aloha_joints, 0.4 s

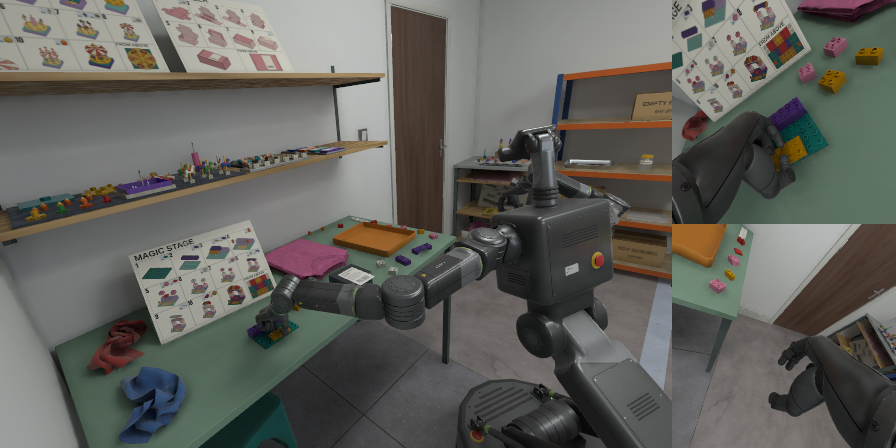R joints 66 69 -28 130 68 -96 47, 448 -302 134, 0 0 -100, 100 0 0, 44, tips 15 17 125, 24 76 125, 6 76 125, -10 40 66, -21 39 60. L joints 113 108 -102 64 102 -52 -23, 296 796 10, 1 0 -100, -90 -43 -1, 4, tips 18 -33 103, 18 -61 107, 6 -44 72, -10 -40 64, -21 -39 58. Torso joints 151. Base. Camera -554 880 648, 88 -32 -34, -37 -92 -9
[1.969, 1.885, -1.772, 1.112, 1.780, -0.908, -0.407, 0.04, 0.018, -0.033, 0.103, 0.018, -0.061, 0.107, 0.006, -0.044, 0.072, -0.010, -0.040, 0.064, -0.021, -0.039, 0.058, 1.157, 1.196, -0.482, 2.273, 1.190, -1.680, 0.827, 0.46, 0.015, 0.017, 0.125, 0.024, 0.076, 0.125, 0.006, 0.076, 0.125, -0.010, 0.040, 0.066, -0.021, 0.039, 0.060, 0.151, 0.000, 0.000, 0.000]

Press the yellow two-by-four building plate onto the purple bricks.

[1.976, 1.879, -1.835, 1.102, 1.812, -0.866, -0.427, 0.02, 0.018, -0.034, 0.105, 0.018, -0.058, 0.106, 0.006, -0.044, 0.068, -0.010, -0.040, 0.061, -0.020, -0.040, 0.055, 1.166, 1.189, -0.484, 2.272, 1.189, -1.689, 0.828, 0.46, 0.015, 0.017, 0.125, 0.023, 0.076, 0.125, 0.006, 0.076, 0.125, -0.010, 0.040, 0.066, -0.021, 0.039, 0.059, 0.150, 0.000, 0.000, 0.000]
